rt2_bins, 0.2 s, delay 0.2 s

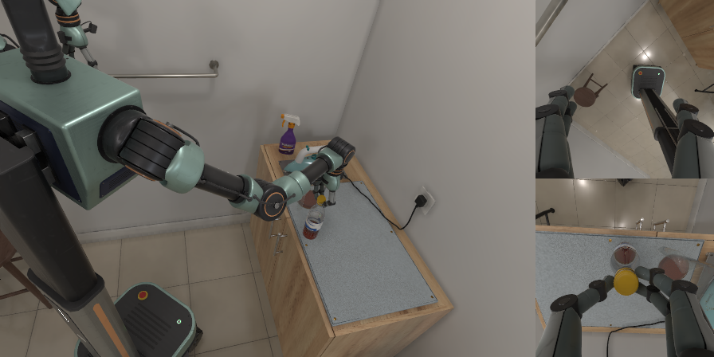R 561 -500 214, 0 0 -100, 63 78 1, 23, tips 0 -21 144, 12 21 146, -12 18 146. L 314 327 509, 0 0 -100, 0 -100 0, 126, tips 0 75 145, 12 -74 147, -12 -74 147. Camera -256 -635 1055, 65 29 -70, 51 -85 12

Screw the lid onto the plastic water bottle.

0 128 128 127 128 128 128 158 128 122 129 128 135 128 128 137 129 128 128 128 128 128 128 0 128 128 128 128 128 128 128 128 128
